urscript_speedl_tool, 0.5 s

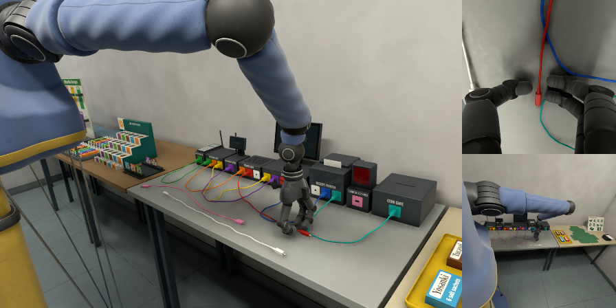R 159 562 890, 3 100 -3, 73 1 69, 21, tips 0 -22 159, 15 21 160, -15 21 160. Base. Camera 570, -3 31 95, 100 9 0

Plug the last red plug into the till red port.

speedl(in_tool([-0.039, -0.001, 0.013, 0.01, -0.15, 0.00]), a=5)
rq_move(219)
set_thumb([0.000, -0.001, -0.002])
set_index([0.000, 0.000, 0.000])
set_middle([0.000, 0.000, 0.000])
set_base([0.000, 0.000, 0.000])
